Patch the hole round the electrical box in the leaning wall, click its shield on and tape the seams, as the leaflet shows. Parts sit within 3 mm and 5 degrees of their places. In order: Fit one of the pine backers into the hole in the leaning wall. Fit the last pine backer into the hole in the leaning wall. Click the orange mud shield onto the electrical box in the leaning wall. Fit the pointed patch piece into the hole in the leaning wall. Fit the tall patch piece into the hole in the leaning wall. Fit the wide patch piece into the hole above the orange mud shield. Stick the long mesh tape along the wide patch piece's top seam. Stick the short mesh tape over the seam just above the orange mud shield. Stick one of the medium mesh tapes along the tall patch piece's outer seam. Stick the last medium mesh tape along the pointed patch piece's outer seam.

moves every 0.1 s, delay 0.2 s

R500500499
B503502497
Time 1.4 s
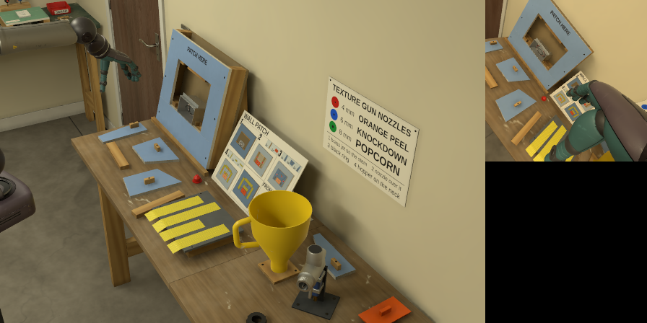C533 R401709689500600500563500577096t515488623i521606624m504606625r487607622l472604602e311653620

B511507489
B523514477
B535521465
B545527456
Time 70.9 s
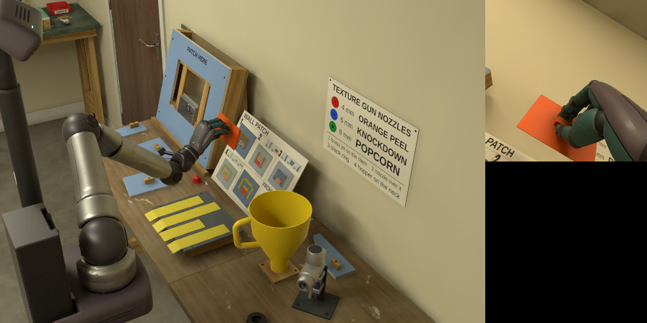C533 R480748691572520567514402515006t515531624i520553626m505553625r487551622l473549609e386707615

B500568501
Rm500494497 B500569501
B500570501
B500570500
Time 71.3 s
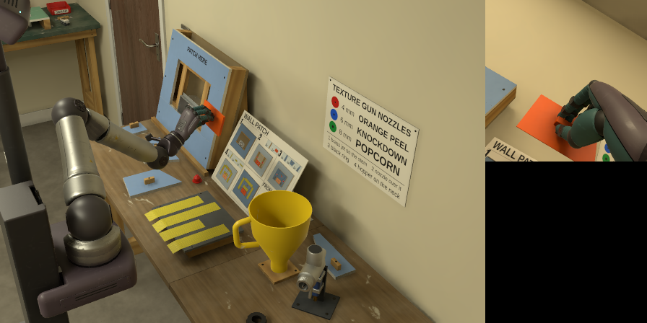C533 R466748715572520567514402515006t515531624i520553626m505553625r487551622l473549609e372707639

B500570500
B500568500
B500567500
B500566500
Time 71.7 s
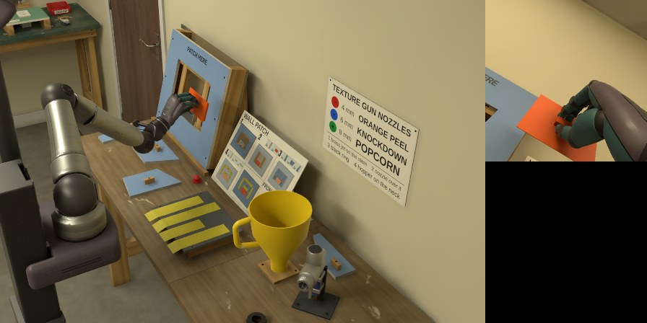C533 R450748743572520567514402515006t515531624i520553626m504552625r487551622l473549609e358707664

B500564500
B500562501
B500558501
B500555500
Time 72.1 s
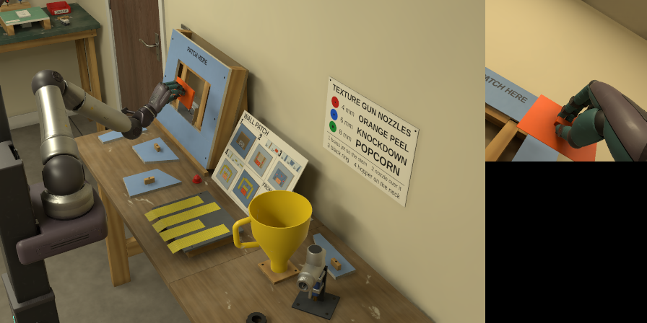C533 R439748763572520567513402515006t515531624i520553626m504552625r487551622l473549609e345707687

B500551500
B500548500
B500543500
B500538500
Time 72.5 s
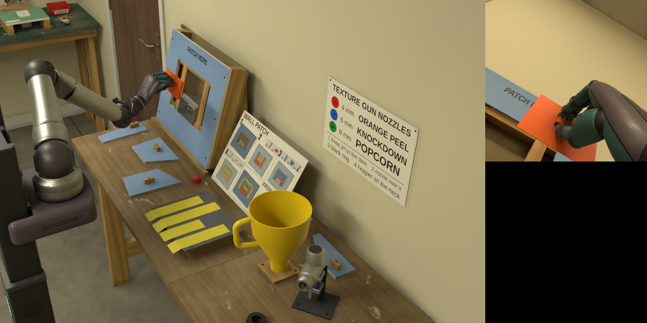C533 R428748782572520567514402515006t515531624i520553626m504552625r487551622l473549609e334707705

B500533500
B500528500
B500523500
B499518500
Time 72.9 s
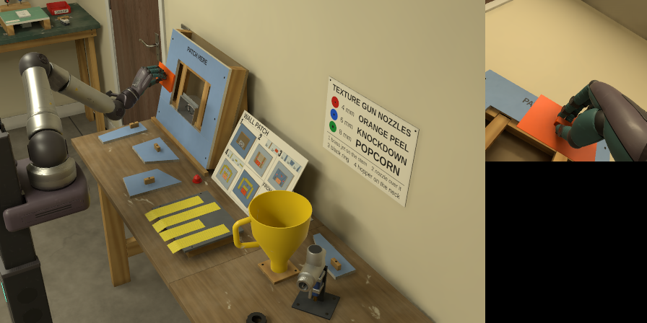C533 R420748796572520567514402515006t515531624i520553626m504552625r487551622l473549609e327707718

B499512500
B500506500
hold
hold
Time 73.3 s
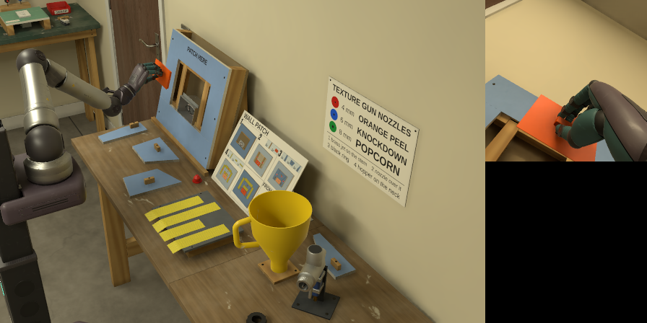C533 R416748801572520567513402515006t515531624i520553626m504552625r487551622l473549609e324707722

hold
hold
R499502499
R502515498
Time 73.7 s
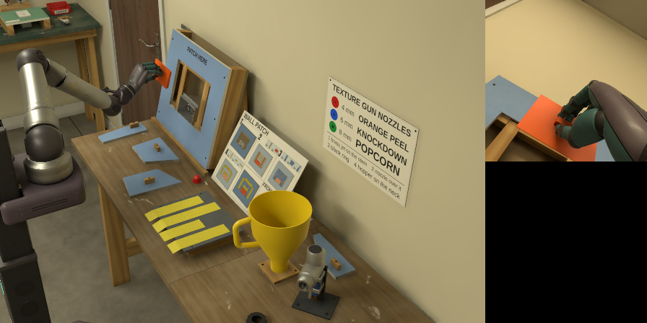C533 R417748801572520567514402515006t515531624i520553626m504552625r487551622l473549609e324707722

R505532498
R508551499
R512563501
R515569504e520560520
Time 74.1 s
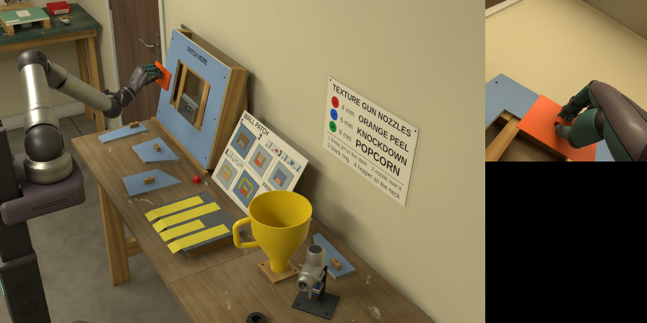C533 R418756801572520567514402515006t515531624i520553626m504552625r487551622l473549609e326713725

R520570506
R522565510t501522493r500499500
R524557512
R523544514
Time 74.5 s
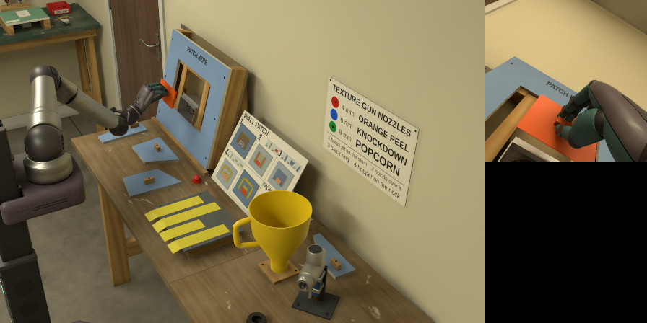C533 R424779804572520567513402515006t515531624i520553626m504552625r487551622l473549609e334732731

R521533513r501497499
R515520511
R510511507
R505504504
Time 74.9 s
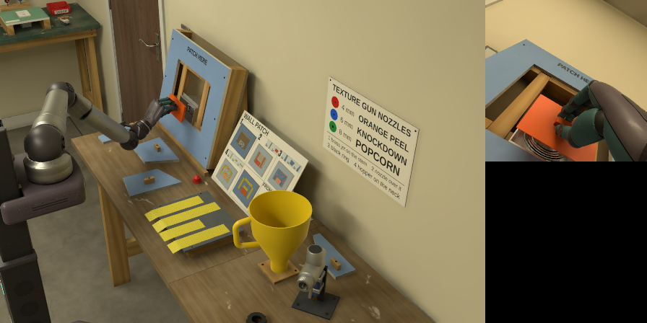C533 R430791808572520567513402515006t515531625i520553626m504552625r487551622l473549609e343745733

hold
hold
hold
hold
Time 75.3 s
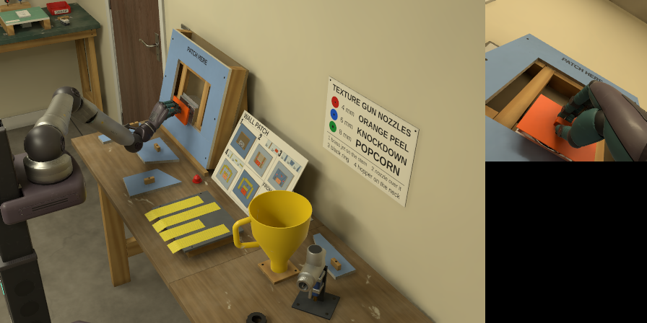C533 R432793810572520567513402515006t515531625i520553626m504552625r488551622l473549609e345746733

R505499501
R509500503499500500500
R513501505
R513502506499499500500
R512502505
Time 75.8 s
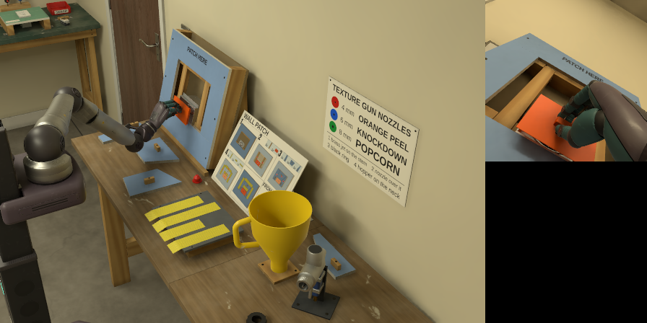C533 R434793811572520567513402515006t515531625i520553626m504552625r488551622l473549609e347747733

R511502505
R509501504
R509501504
R510502504
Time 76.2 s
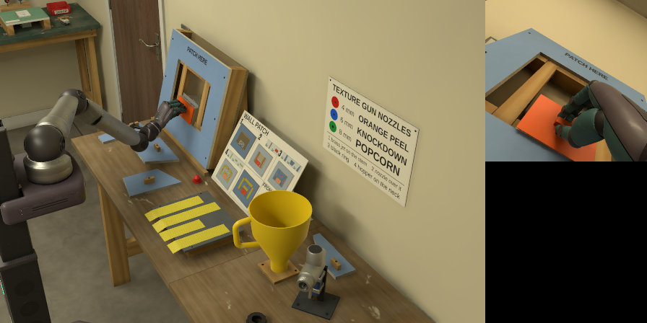C533 R438794813571521567513402516006t515531625i520553626m504552624r488551622l473549609e351749733

R510502504
R509503504t502524491m500496498r500497499
hold
hold
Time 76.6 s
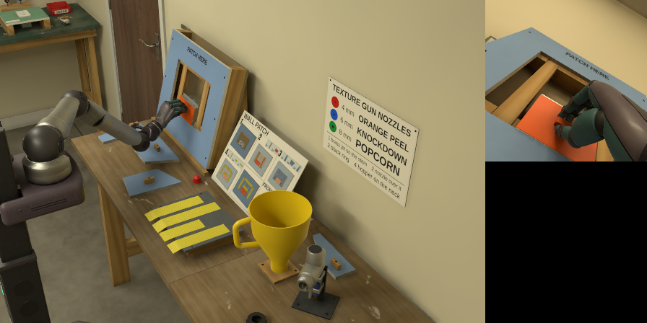C533 R438794813571520567513402516006t515531625i520552626m504552624r488550622l473549609e352750733

hold
R506502501e500504499
R503501499
R501500498
R499499497t502518495i500490496m500497499r500498499
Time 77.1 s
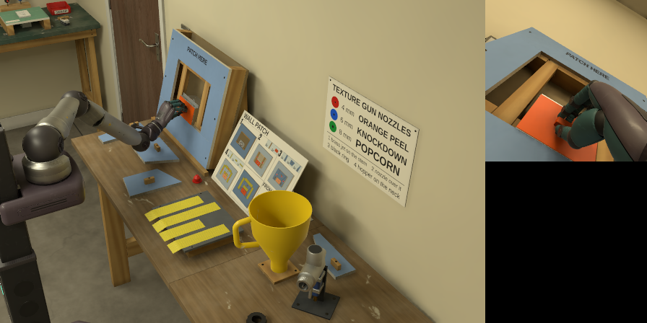C533 R438794814571521567513402516006t515531624i520552626m504552624r488550621l473549609e351750733

Rt500506499i500496499m500499500r500499500
Rt500499500i500501500m500501500r500501500l500501500
Rt500497500i499503500m500503500r500503500l500504500
Rt500495499i499505499m500505499r500506500l500506500
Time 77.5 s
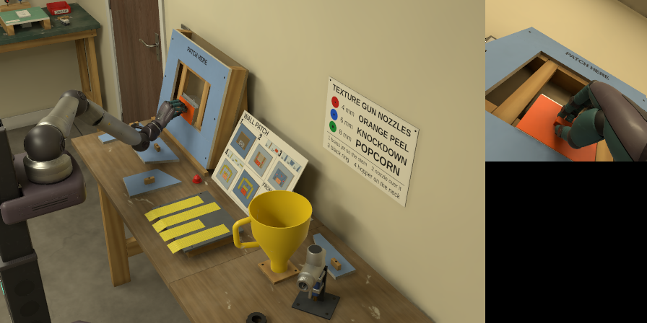C533 R438794813571521567513402516008t515530625i520553626m504553625r487551622l473549609e350749733

Rt500493499i500514498m500512500r499515500l499515500
R499499498t500497500i501512499r500516500l499512500
Rt500502500i501508500m500507501r500515499l500508500
R498498497i501501501r501504500l501506500
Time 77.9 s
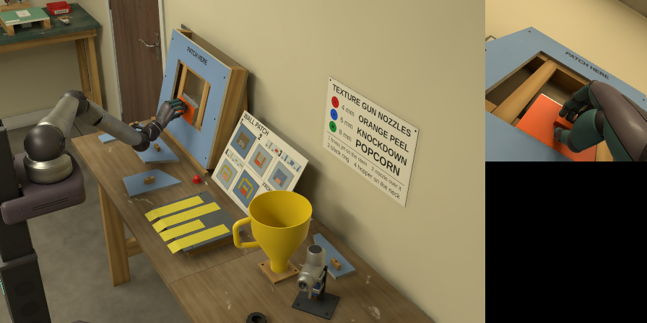C533 R438794813571521567513402516025t515524624i520564625m504563624r487563622l472562609e350749733

R492496491499500501500t500504500r500499500
R486492485498500504500t500498500i500502500m500504500r500500501l500507500
R480487477494501509500r500501500
R479483472491501515500
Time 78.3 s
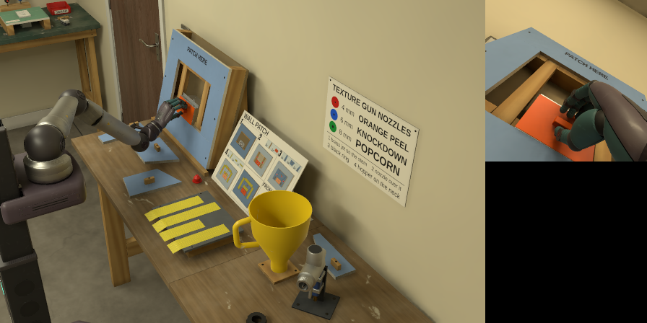C533 R436794811571522567514403517023t515527624i521566626m504566625r487568621l473568609e348747733

R485479466486501522500t500499500
R492476461483502528500
R500472455481503532500e491403476
R507470450480503533500
